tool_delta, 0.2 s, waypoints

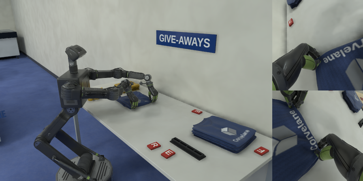R -58 808 1836, -21 97 12, 86 24 -45, 1, tips 15 44 122, 18 61 125, 4 59 125, -13 55 122, -28 55 109. L 115 808 1955, -17 97 16, -67 -23 71, 0, tips 16 -44 122, 22 -60 126, 2 -58 126, -12 -52 122, -28 -54 109. Base. Camera 828, -1 34 94, 100 3 0

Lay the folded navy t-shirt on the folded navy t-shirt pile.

R503497467497499499499t506535477i502475489m501485493r500498500l500501500 L493500466508500499499t506463477i497527488m502514493r500501500l500500500 B500500500
